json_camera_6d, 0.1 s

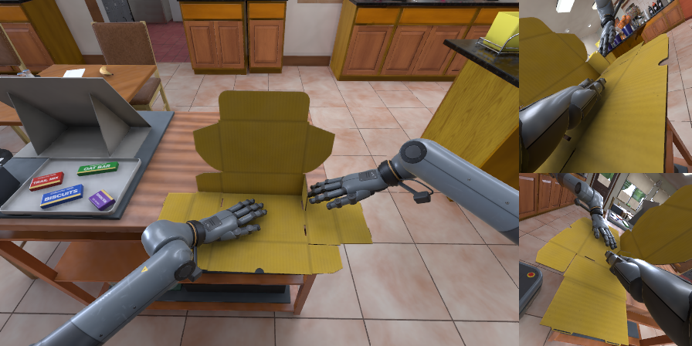R 236 103 637, -9 77 63, -97 -22 13, 28, tips 58 103 74, 33 144 96, 6 153 102, -22 145 97. L -59 180 661, 31 51 80, -71 68 -16, 30, tips 58 -103 74, 34 -145 91, 6 -153 101, -22 -144 97. Base. Head 0 45. Camera 1399, 0 -71 -71
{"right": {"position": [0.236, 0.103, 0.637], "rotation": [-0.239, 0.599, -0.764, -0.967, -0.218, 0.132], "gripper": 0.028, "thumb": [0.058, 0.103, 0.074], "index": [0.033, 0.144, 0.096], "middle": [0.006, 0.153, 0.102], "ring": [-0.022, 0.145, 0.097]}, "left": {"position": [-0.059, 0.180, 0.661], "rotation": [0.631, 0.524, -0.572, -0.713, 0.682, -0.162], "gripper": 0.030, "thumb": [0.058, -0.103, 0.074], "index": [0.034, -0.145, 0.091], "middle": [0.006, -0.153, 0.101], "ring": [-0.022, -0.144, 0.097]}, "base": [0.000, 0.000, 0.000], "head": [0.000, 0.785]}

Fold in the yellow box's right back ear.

{"right": {"position": [0.198, 0.114, 0.636], "rotation": [-0.234, 0.636, -0.735, -0.969, -0.215, 0.122], "gripper": 0.029, "thumb": [0.058, 0.103, 0.074], "index": [0.033, 0.144, 0.095], "middle": [0.006, 0.153, 0.101], "ring": [-0.022, 0.145, 0.096]}, "left": {"position": [-0.061, 0.191, 0.668], "rotation": [0.631, 0.509, -0.585, -0.726, 0.653, -0.216], "gripper": 0.014, "thumb": [0.058, -0.103, 0.074], "index": [0.033, -0.142, 0.096], "middle": [0.006, -0.144, 0.111], "ring": [-0.021, -0.136, 0.105]}, "base": [0.000, 0.000, 0.000], "head": [-0.001, 0.785]}
